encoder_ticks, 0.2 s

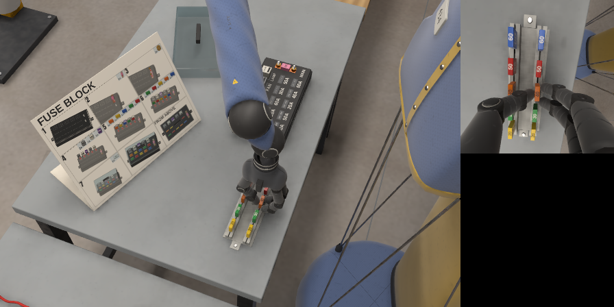R joints 75 15 -116 118 -70 -27 26, 450 25 42, 0 0 -100, -97 24 0, 8, tips 0 -17 176, 15 15 178, -15 14 178. Torso joints 943. Base. Camera 462 737 1251, 6 -58 -81, -99 -10 0
2904,2221,725,3396,1257,1740,2340,8,0,-17,176,15,15,178,-15,14,178,943,0,0,2048

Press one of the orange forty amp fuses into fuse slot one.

2904,2221,725,3396,1257,1740,2340,14,0,-19,177,15,18,178,-15,18,178,943,0,0,2048
